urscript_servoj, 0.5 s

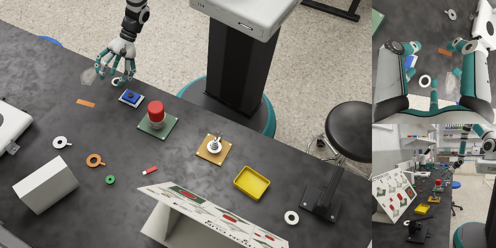R joints 41 41 134 -44 -41 112, 493 -223 108, 70 -1 -71, -21 -96 -20, 92, tips 0 -54 147, 51 -17 147, 32 44 146, -31 44 146, -51 -17 146. Torso joints 728. Base. Camera 1033 536 1153, -43 -33 -84, -60 80 -1
servoj([0.7118, 0.7148, 2.3342, -0.7667, -0.7109, 1.9479])
rq_move(106)
set_thumb([0.000, -0.054, 0.147])
set_index([0.051, -0.017, 0.147])
set_middle([0.032, 0.044, 0.146])
set_ring([-0.031, 0.044, 0.146])
set_little([-0.051, -0.017, 0.146])
set_torso([0.728])
set_base([0.000, 0.000, 0.0000])

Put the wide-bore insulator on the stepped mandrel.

servoj([0.8174, 0.8036, 2.2915, -0.7940, -0.7673, 1.9290])
set_index([0.052, -0.016, 0.147])
set_middle([0.031, 0.044, 0.146])
set_little([-0.052, -0.017, 0.146])
set_base([0.000, 0.000, -0.0001])
